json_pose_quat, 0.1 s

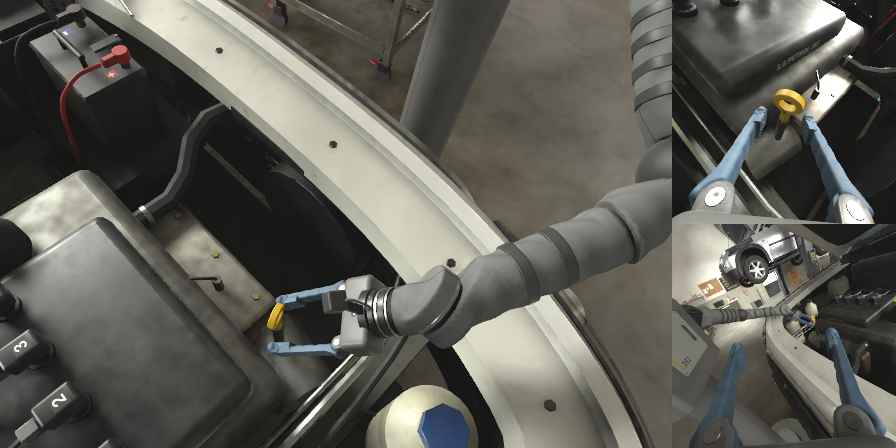R 364 -245 1139, 26 96 -12, 93 -28 -22, 124. L 675 359 808, 60 -50 -63, -64 -77 -1, 55. Camera 765 539 1481, -33 -37 -87, -82 56 7
{"right": {"position": [0.364, -0.245, 1.139], "rotation": [0.459, -0.642, -0.384, -0.480], "gripper": 0.124}, "left": {"position": [0.675, 0.359, 0.808], "rotation": [0.145, 0.848, -0.310, 0.406], "gripper": 0.055}}

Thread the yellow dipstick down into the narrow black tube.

{"left": {"position": [0.669, 0.364, 0.814]}}
